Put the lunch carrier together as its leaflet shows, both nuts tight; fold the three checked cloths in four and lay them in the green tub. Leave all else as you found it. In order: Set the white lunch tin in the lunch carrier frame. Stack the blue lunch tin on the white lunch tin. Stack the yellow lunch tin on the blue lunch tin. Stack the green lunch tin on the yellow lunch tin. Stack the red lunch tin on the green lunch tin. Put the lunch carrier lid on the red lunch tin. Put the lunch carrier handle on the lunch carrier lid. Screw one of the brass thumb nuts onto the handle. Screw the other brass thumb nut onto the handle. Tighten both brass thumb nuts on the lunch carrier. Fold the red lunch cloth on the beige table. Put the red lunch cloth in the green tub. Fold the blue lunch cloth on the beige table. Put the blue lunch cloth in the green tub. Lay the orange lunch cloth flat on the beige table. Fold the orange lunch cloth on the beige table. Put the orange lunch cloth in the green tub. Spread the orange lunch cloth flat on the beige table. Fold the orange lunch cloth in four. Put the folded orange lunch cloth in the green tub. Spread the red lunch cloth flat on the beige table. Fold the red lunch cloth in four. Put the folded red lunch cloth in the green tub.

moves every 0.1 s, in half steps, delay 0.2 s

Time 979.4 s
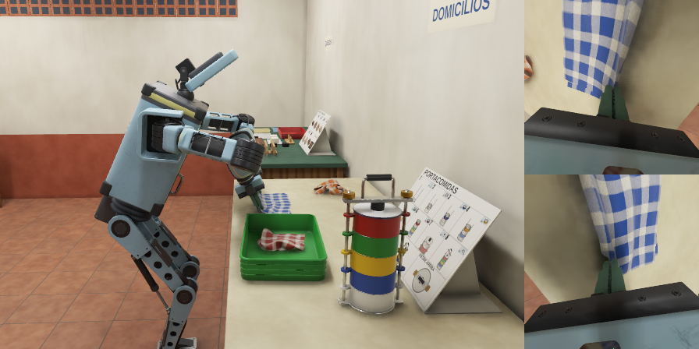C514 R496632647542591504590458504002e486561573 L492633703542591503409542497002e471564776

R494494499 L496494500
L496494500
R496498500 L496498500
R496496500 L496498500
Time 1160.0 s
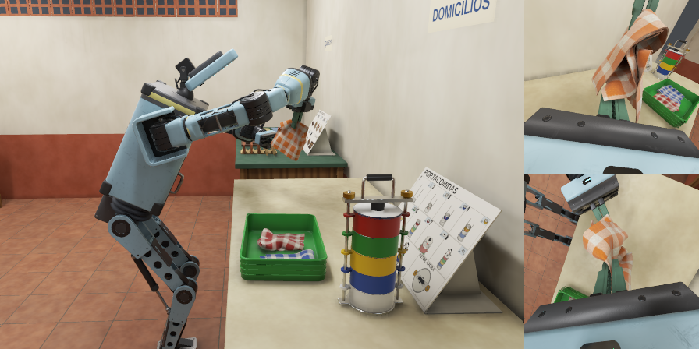C514 R529551673480594528580499561004e492526605 L520573687575522438436501423002e457567794

R496498500511518507500 L490466517518508518500
R496496502511516507500 L494464516518508518500
R494494501512516505500 L501462512520508520500
R494494501512516503500 L503460512522510520500
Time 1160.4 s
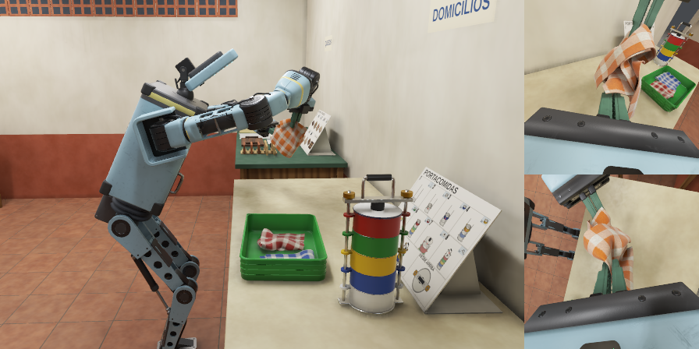C514 R528551672479590538587500549004e492529599 L517565691568540438432502427002e455548798

R496496502512514503500 L503460510522510518500e493422485
R496496504512514503500 L503460510520510518500
R496494504512516503500 L503460512520508518500
R496496502510516505500 L503460512522508518500
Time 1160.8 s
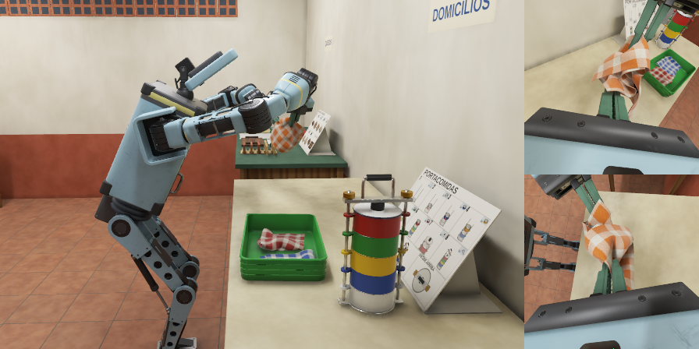C514 R527549673482585550593498538004e491531591 L518555694555560442426503433002e454527795

R496496502510516505500e495504475 L501460512522510518500
R496496502512516503500 L501460512522510518500
R496494502512514503500 L503460512522510518500
R496494502512514503500 L503458512520510516500
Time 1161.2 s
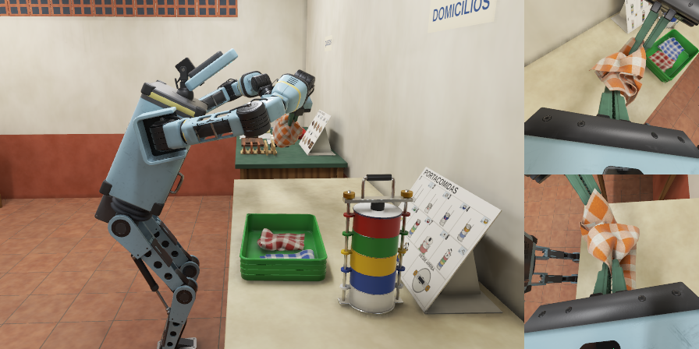C514 R526549674486580558597498525004e490533585 L519547697542576450421503438002e456520789

R498496502512516503500 L503460514520508518500e512464459
R496496502510516503500 L503458514520508518500e513462453
R496494502510512503500 L503464512521508514500e513468455
R498496502508510503500 L503470510517508512500e512476459
